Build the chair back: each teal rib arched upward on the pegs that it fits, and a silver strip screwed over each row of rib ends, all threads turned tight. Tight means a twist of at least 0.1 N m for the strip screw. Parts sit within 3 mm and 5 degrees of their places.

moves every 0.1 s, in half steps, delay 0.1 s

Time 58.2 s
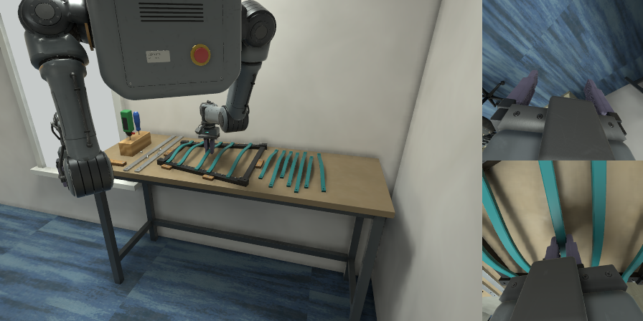C525 R457652595500600500597500474017e490582512 L359630479500600500592500538094e409582404

hold
hold
R500502500500500500510
R500502500500500500507
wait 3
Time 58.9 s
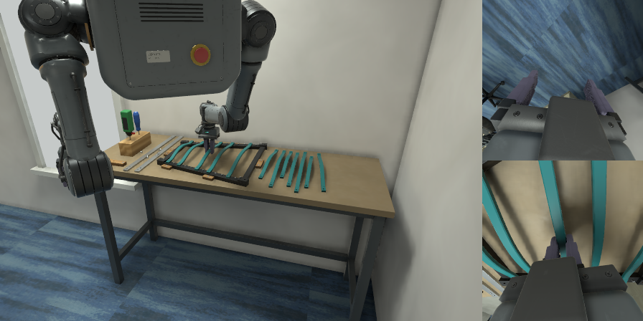C525 R457653595500600500597500474025e489581512 L359630479500600500592500538094e409582404

hold
R500500500
hold
hold
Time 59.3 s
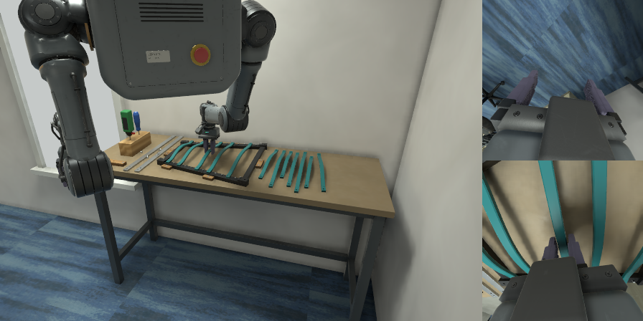C525 R457653595500600500597500474024e489581512 L359630479500600500592500538094e409582404

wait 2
R504464499
R516432499
R551446494
R588474489
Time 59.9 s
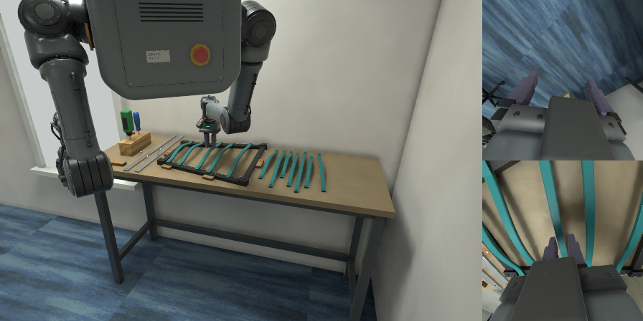C525 R460643595500600500597500474024e491582511 L359630480500600500592500538094e409582404

R606492485500498500500
R608498486
R606500487499498499500
R606500487499498499500
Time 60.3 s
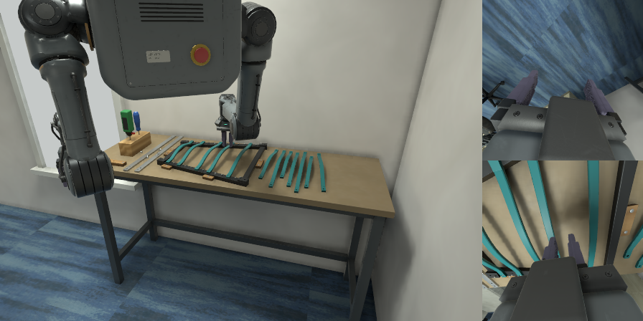C525 R483641592500600500597501475024e500586504 L359630479500600500592500538094e409582404

R608500486500498500500
R608502483500498500500
R606502482
R605500480500498497500
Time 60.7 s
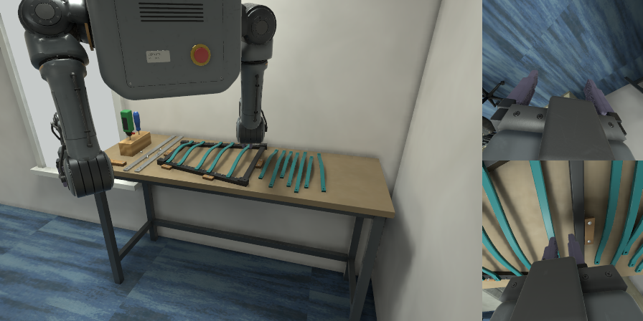C525 R507642588499600500597501477024e505587498 L359630479500600500592500538094e409582404

R603500473500496497500
R602500469500498500500
R600500465500498500500
R599500461
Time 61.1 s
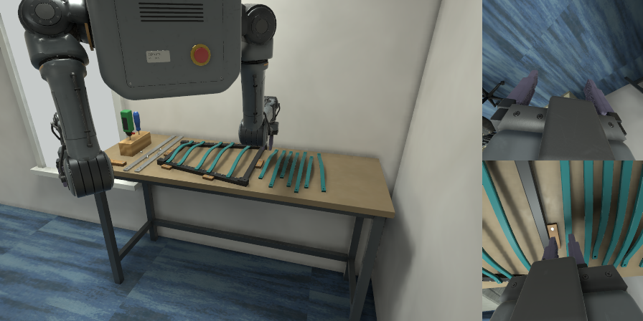C525 R530642582500600500598500479024e508588494 L359630479500600500592500538094e409582404

R596500455500498500500
R593500449
R591500446499498499500
R591500444
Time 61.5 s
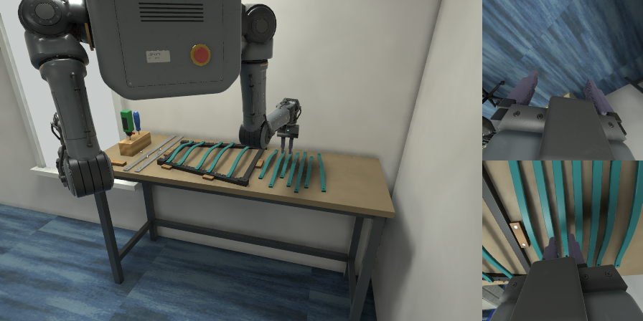C525 R551642571499600500598501480024e509588491 L359630479500600500592500538094e409582404

R589500439501498499500
R586500437
R582500432499498499500
R579500432499498499500
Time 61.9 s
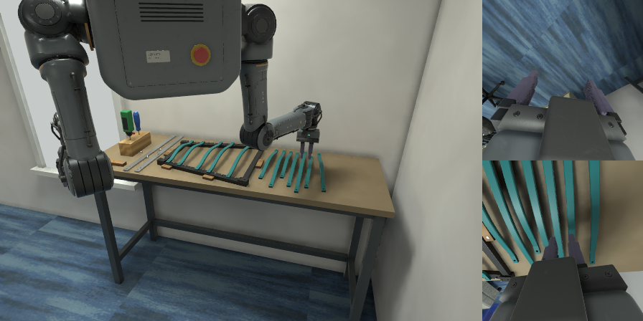C525 R571642557500600501598500482024e510588490 L359630479500600500592500538094e409582404

R571500438
R557500446500498500500
R533500468
hold
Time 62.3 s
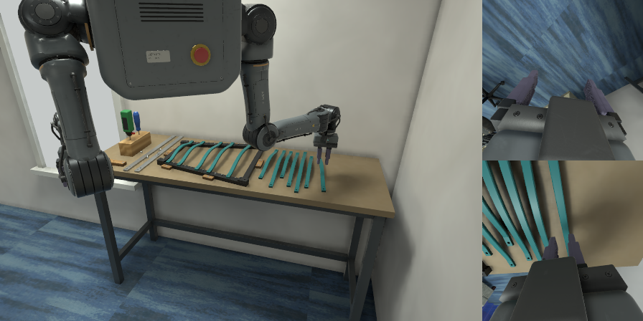C525 R585642544500600501599501483024e513588489 L359630479500600500592500538094e409582404

hold
hold
R507514533
R513530569
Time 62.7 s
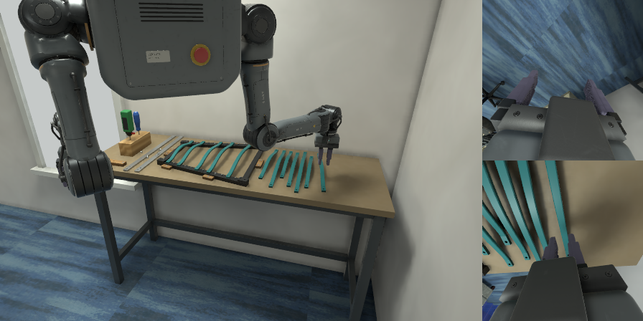C525 R586642544500600501599500483024e513588489 L359630479500600500592500538094e409582404

R515536589
R514540585
R508550554
R503552520
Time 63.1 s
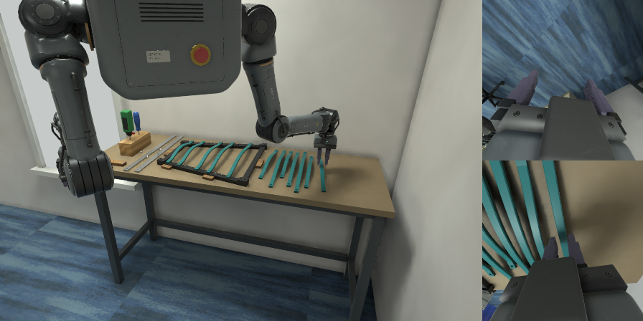C525 R589651562500600500599500483024e524585498 L359630480500600500592500538094e409582404

R499534501
R499510501
hold
R500500500500500500477
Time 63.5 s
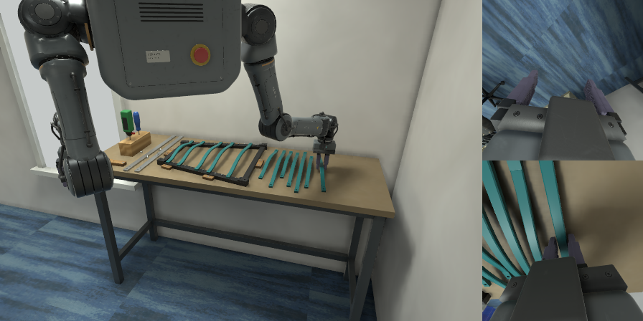C525 R589657563500600500599500483024e527584500 L359630479500600500592500538094e409582404

hold
R500500500
hold
hold
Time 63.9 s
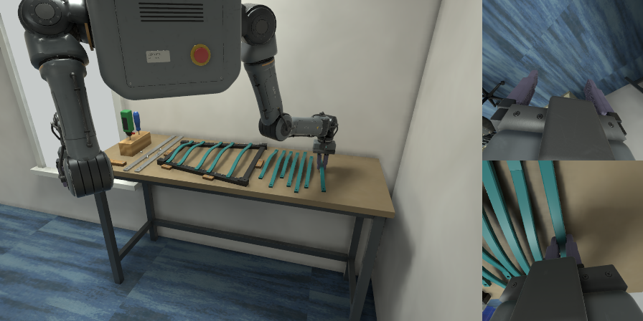C525 R589657563500600500599500483017e527584500 L359630479500600500592500538094e409582404

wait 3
R500464500
R496430501
R472428511500502500500
R445444521
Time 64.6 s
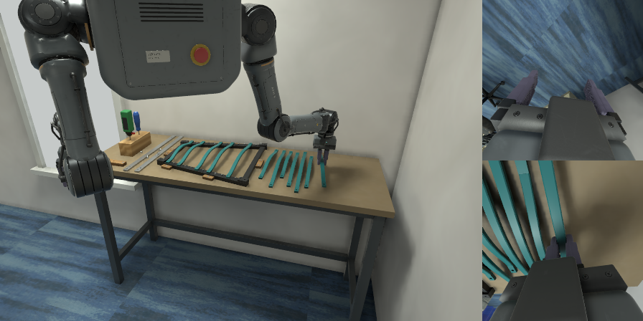C525 R589649564500600501599500483017e525584500 L359630479500600500592500538094e409582404

R421470531
R409492537499502501500
R405500538
R405500538500502500500
